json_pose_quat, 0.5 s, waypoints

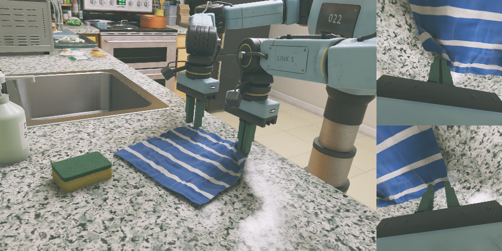R 445 -35 945, 1 0 -100, 40 -92 0, 24. L 369 120 941, 0 0 -100, 41 -91 0, 3. Camera 684 697 1255, -27 -88 -39, -96 26 8
{"right": {"position": [0.445, -0.035, 0.945], "rotation": [0.001, 0.979, 0.206, 0.003], "gripper": 0.024}, "left": {"position": [0.369, 0.120, 0.941], "rotation": [0.001, -0.978, -0.208, -0.002], "gripper": 0.003}}

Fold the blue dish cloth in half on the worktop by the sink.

{"right": {"position": [0.445, -0.034, 0.924]}, "left": {"gripper": 0.006}}
